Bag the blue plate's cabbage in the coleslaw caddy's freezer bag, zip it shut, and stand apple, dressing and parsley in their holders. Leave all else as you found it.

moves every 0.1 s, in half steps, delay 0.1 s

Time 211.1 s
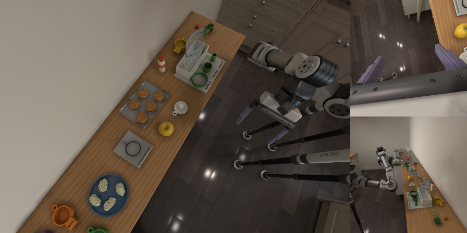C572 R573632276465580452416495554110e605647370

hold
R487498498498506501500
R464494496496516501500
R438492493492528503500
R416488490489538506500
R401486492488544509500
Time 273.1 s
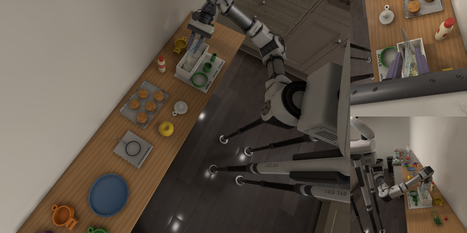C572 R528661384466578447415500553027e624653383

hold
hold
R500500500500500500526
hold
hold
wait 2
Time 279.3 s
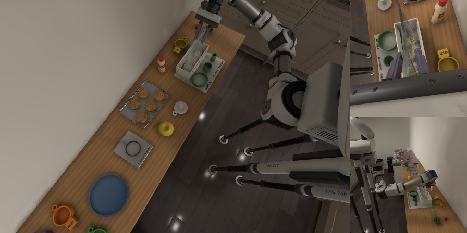C572 R538661401467578447415500553028e629643383

hold
hold
R500500500
hold
hold
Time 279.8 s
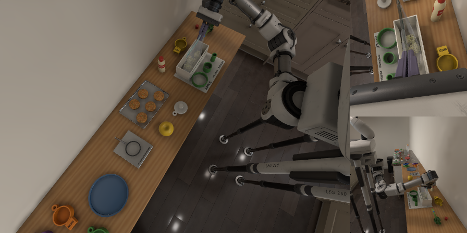C572 R539661402467578447415500553002e629643383

hold
R500500500500500500526
hold
hold
hold
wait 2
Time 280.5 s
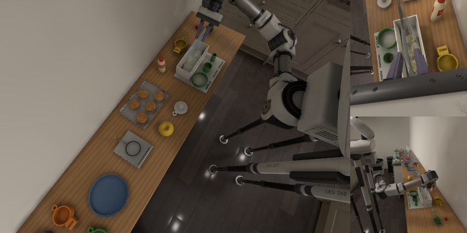C572 R539661402467578447415500553028e629643383

R505500509e506492498
R516500526e506472500
R520500531500500500472e506470500
R513500519
R504500505
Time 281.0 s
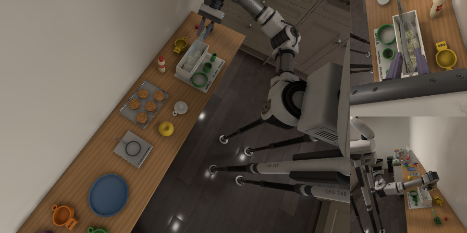C572 R541661407467578447415500553027e630639383

hold
hold
hold
R500500500500500500526
hold
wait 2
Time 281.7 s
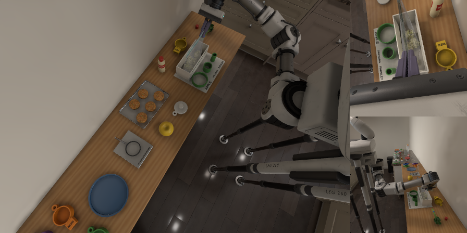C572 R542661407467578447415500553002e630639383

hold
hold
R505500509
R516500526
R520500531500500500472
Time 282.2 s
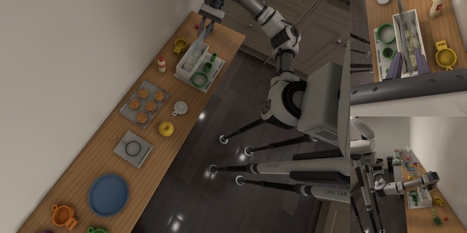C572 R542661407467578447415500553028e630639383

hold
R504500505
hold
hold
hold
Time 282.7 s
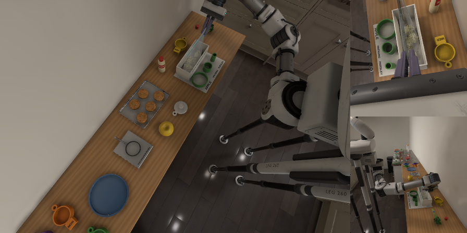C572 R545661411467578447415500553002e629638383

hold
hold
R500500500500502500532
hold
R500500500500500500500
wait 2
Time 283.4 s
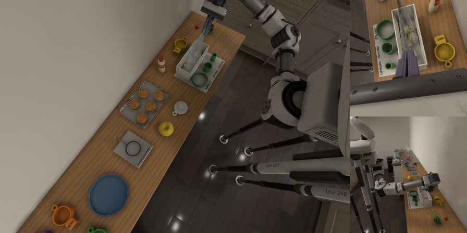C572 R545661412466578447415500553004e630638383

hold
hold
hold
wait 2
R500474500e502466499
R499446498500500500540e498446501
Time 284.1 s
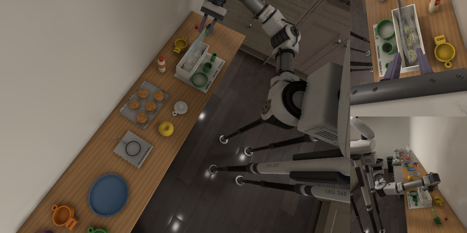C572 R544661411467578447415500553034e629638383

R497422492502502499540e499438498
R493420481502504499540
R485438465502510499540
R478462446501514497529
R470480424503520497500
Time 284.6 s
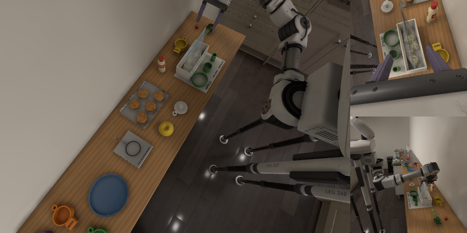C572 R542645407465579449418500557074e630626382

R463486405503524497500
R459494394505528496500e546480479
R458496390505528496500e537472480
R457498388505528496500e529464481
R458500390503528497500e517458483
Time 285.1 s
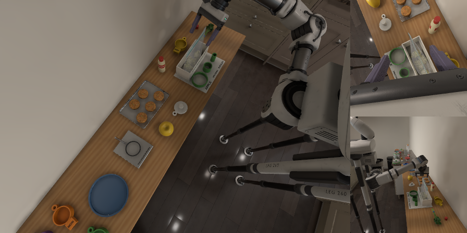C572 R533642382458582461432500573087e640622378

R458504390502528495500
R458510390502528495500
R458516390502528495500
R461522393502528495500
R461528393502528495500e458454501
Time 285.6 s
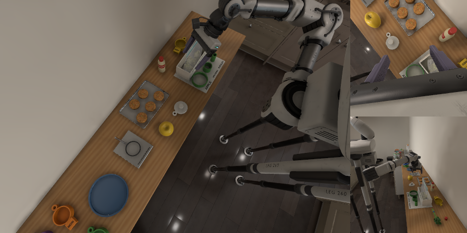C572 R523645355454585474451500587087e641609374

R461534393502526495500e437484519
R460538396502526495500e416506533
R460540397502526495500e397508533
R462542397501528496500e381510529
R462546397500526494500e363506521
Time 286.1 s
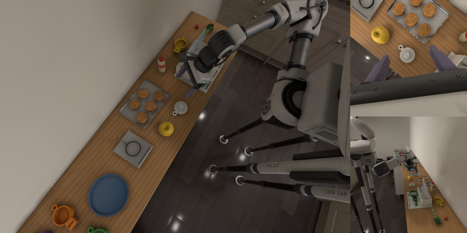C572 R513654328454588487472499596087e624603378

R464550400500526494500e347518513
R464552400500526494500e340514499
R466554402500526494500e339504480
R468554407500524494500e344514470
R474544424499520496500e376518469
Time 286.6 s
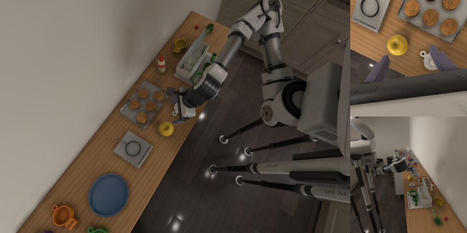C572 R505667303457590498494500600087e586606380

R481534443499516496500e408514470
R490518472
R496506489
hold
hold
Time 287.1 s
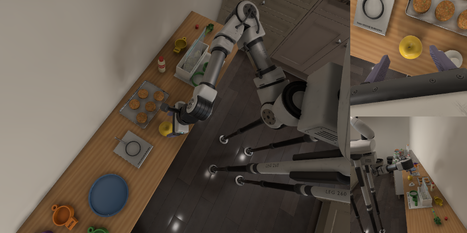C572 R501673293459591501503500600087e566608374

hold
R496524501
R492546503
R489562504
R488560502500500500497
R490554502
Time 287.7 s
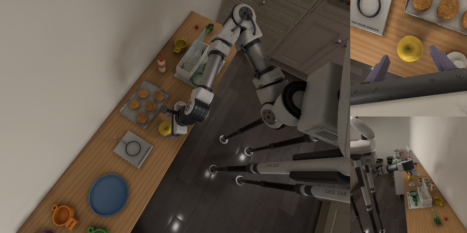C572 R500680294459591501503500600087e564612374

R490546502
R490542502
R489538500
R494524500500500500497
hold
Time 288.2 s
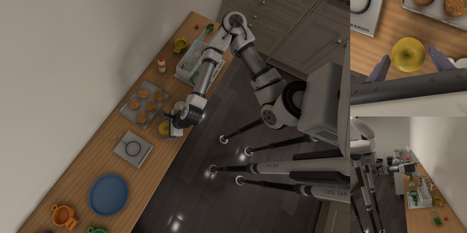C572 R497692294459591501503500600084e560618373

R500500500500500500497
hold
R500500500500500500497
hold
R500500500500500500497
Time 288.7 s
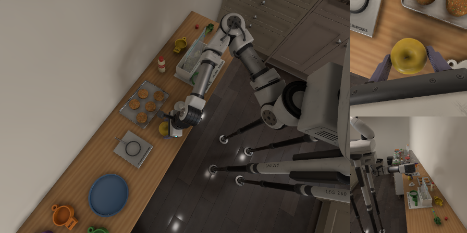C572 R497693294459591501503500600075e560619373

R500500500
R500500500500500500497
hold
hold
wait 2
R503474501
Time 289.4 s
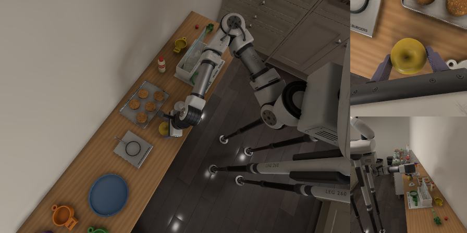C572 R497693294459591501503500600071e560619373

R506446504
R518418515501502502500
R533404526500504500500
R548400538500506500500
R556404543500506500500
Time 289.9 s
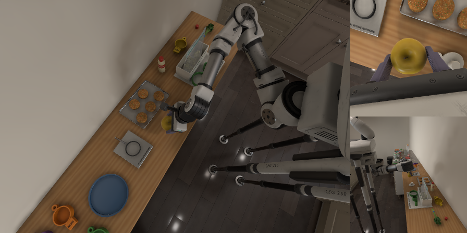C572 R502677298459591502505500600071e567611375

R563412549500506500500
R565416555500506500500
R567424561500508500500
R570432568500510500500
R569446579500510500500
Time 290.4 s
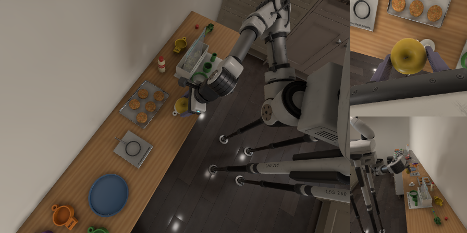C572 R517656311459591504510500599071e594605381

R568462588500510500500
R563486596499510498500
R559506602499510498500
R551530603500510500500
R542548602500510500500
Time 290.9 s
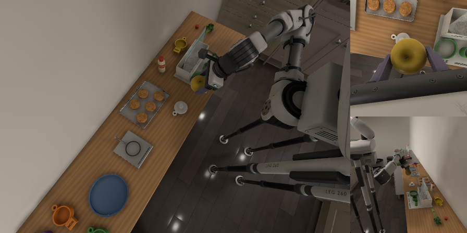C572 R533651334460591507519501598071e626616382

R533564595502510499500
R525574591502508499500
R523582585500508500500
R519586580500508500500
R517590568
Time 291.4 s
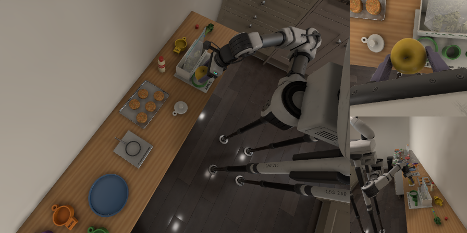C572 R540668357460591510526501597071e647635376

R511590553502504499500
R508576533
R504560516
R501546504500502500500
R500538500
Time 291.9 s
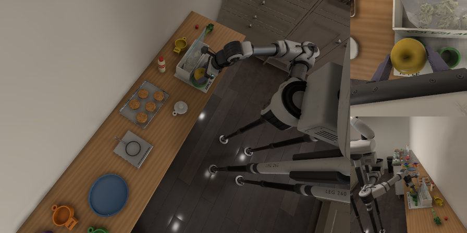C572 R543687367461591511528500596071e655648370

R499522498
hold
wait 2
R500500500500500500515
hold
hold
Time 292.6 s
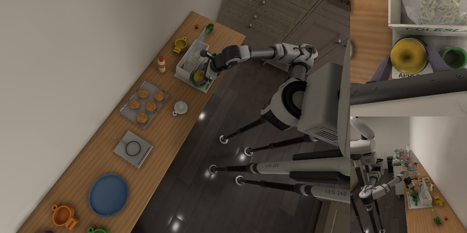C572 R543691366461591511529500596071e655651370

hold
hold
hold
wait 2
R504476501
R508448497
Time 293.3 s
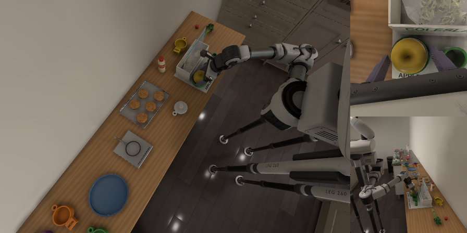C572 R543691366461591511529500596086e655651370

R506422493
R499410485500502500467
R485402476500504500500
R470398464500506500500
R457400458500510500500
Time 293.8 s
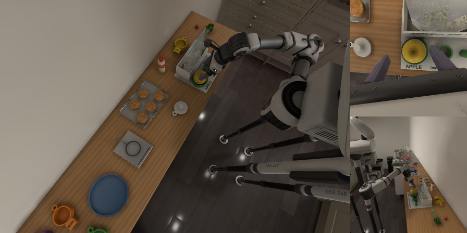C572 R542670363461591512531500595086e653640372

R449404459500512500500
R434412467500516500500
R419424476498520501500
R404446493498524501500
R395468511500528500500e381440512
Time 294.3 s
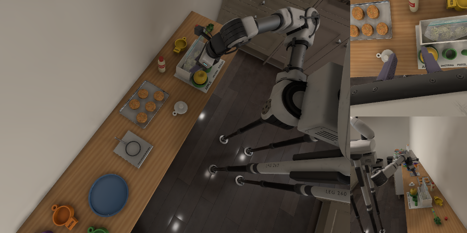C572 R526648354463591517543501590053e631618381

R395496532501532502500
R400522547501532502500
R416548563501528502500
R433564572500524500500
R452576577500520500500
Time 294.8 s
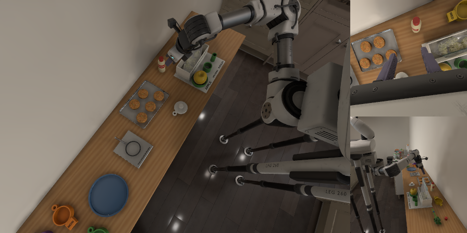C572 R502651364468591526565500576053e606608382

R464578575501516502500
R477568564503512501500
R485550546
R494528525
R500512511500502500500
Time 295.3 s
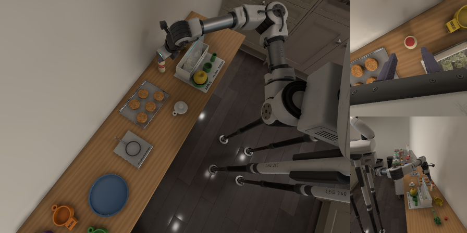C572 R494666379472591530572500569053e599616384

hold
hold
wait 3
R503502501
hold
hold
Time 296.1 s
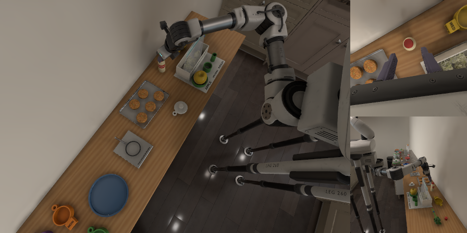C572 R495667379472591530573500568053e599617384

hold
R494524507
R488548513
R483564517
R483560517500500500497
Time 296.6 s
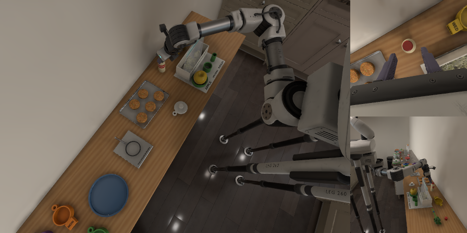C572 R493673381472591530573500568053e599619385

R487554516
R488550513
R490544512500500500497
R489538510
R494524507501500502497
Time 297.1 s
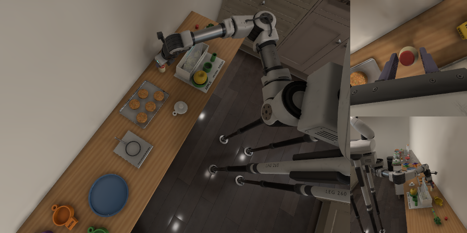C572 R490686385472591530573500568048e596626386

R497510503
R500500500500500500497
hold
R500500500500500500497
hold
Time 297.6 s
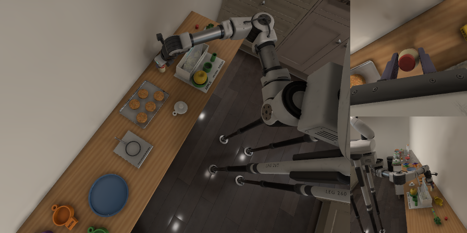C572 R489688385472591530573500568039e595628386

R502500499500500500497
hold
R500500500500500500497
hold
hold
R500500500500500500497
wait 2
R500474500
R500444500
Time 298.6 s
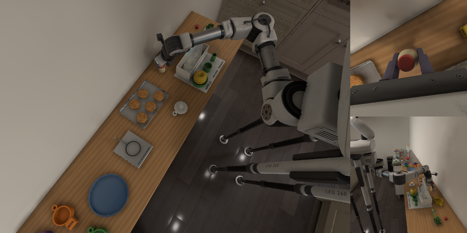C572 R489688385472591530573500568037e595628386

R500408500
R502390499
R503378501
R504378501
R509378501500502500500
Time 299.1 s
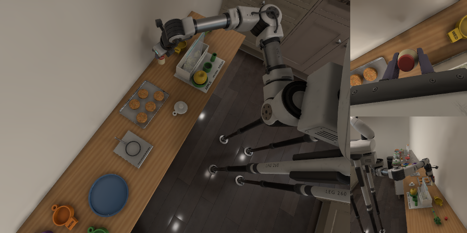C572 R490666385472591530573500569037e596617384

R515382501500504500500
R537390501500510500500
R562404501500514500500
R589424504500520500500e566468489
R606446504500524500500
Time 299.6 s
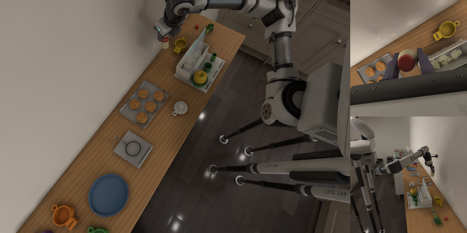C572 R497638385473591532577500564037e601603381

R617470504500528500500
R622486502500528500500
R625498503499528498500
R625510503499528498500
R621524505500530500500
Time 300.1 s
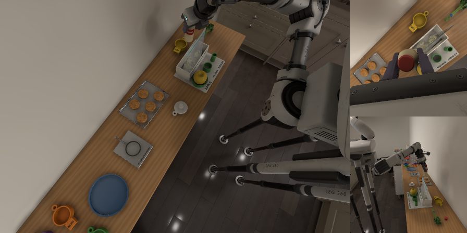C572 R525630386480591537589501546037e624600377

R616540502498528501500
R601564501497524499500
R579588501499518498500
R548606502499512498500
R523616500
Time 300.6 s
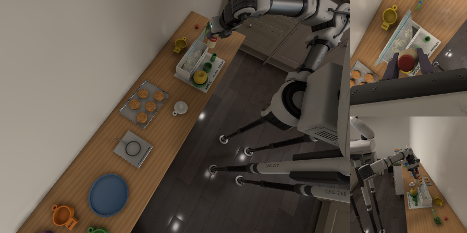C572 R551642387489591540597501526037e647606370

R508620499
R504616499e509558512
R502592499
R502568499
R500536500
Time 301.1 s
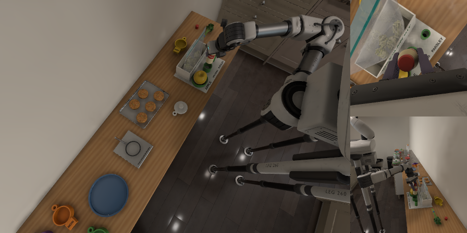C572 R555671387490591540597500523037e651619372

hold
hold
hold
hold
R500508500
R501518497
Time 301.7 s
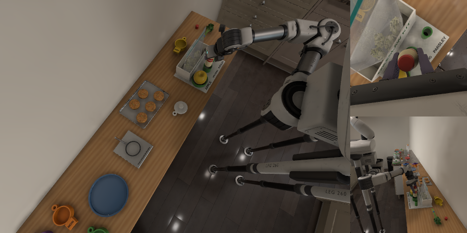C572 R555675388490591540597500524037e651622372

R501528497
R499528498
R500530500
R500530500
R500530500
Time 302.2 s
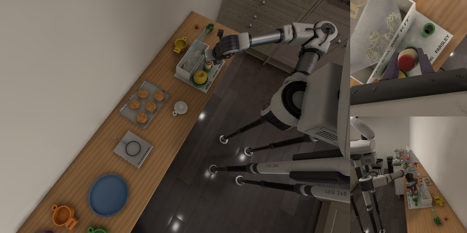C572 R555682387490591540597500524037e651624373

R500526500
R500516500
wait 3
R500500500500500500515
hold
hold
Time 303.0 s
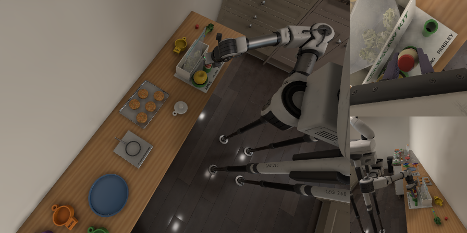C572 R555687387490591540597500524037e651627373

hold
hold
hold
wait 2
R503474490
R505448483500502500500
